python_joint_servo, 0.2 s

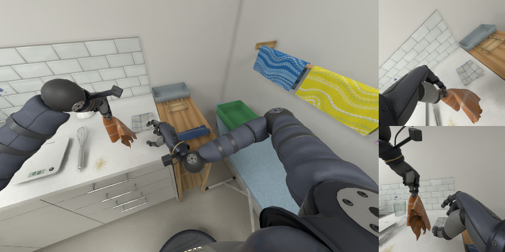R joints 71 38 -108 124 143 69 -33, 514 4 1087, 58 69 -44, 75 -23 62, 37, tips 15 11 124, 15 82 125, 7 43 74, -10 40 66, -21 39 59. L joints 69 34 -54 109 38 -93 55, 600 131 1152, 17 0 -99, -99 1 -17, 0, tips 13 -37 125, 16 -52 126, 6 -45 63, -10 -43 56, -22 -42 51. Torso joints 779. Base. Head -20 46. Camera 126 -28 1492, 66 -24 -72, -34 -94 0
right.servo_j([1.236, 0.669, -1.879, 2.172, 2.489, 1.207, -0.580])
right.gripper.move(0.037)
right.move_thumb(0.015, 0.011, 0.124)
right.move_index(0.015, 0.082, 0.125)
right.move_middle(0.007, 0.043, 0.074)
right.move_ring(-0.010, 0.040, 0.066)
right.move_little(-0.021, 0.039, 0.059)
left.servo_j([1.203, 0.592, -0.951, 1.904, 0.656, -1.627, 0.957])
left.gripper.move(0.000)
left.move_thumb(0.013, -0.037, 0.125)
left.move_index(0.016, -0.052, 0.126)
left.move_middle(0.006, -0.045, 0.063)
left.move_ring(-0.010, -0.043, 0.056)
left.move_little(-0.022, -0.042, 0.051)
torso.move(0.779)
base.move(0.000, 0.000, 0.000)
head.move(-0.350, 0.797)

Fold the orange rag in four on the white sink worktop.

right.servo_j([1.214, 0.587, -1.889, 2.166, 2.459, 1.348, -0.705])
right.move_middle(0.007, 0.043, 0.075)
right.move_ring(-0.010, 0.040, 0.065)
left.move_thumb(0.018, -0.064, 0.115)
left.move_index(0.021, -0.027, 0.115)
left.move_ring(-0.011, -0.043, 0.056)
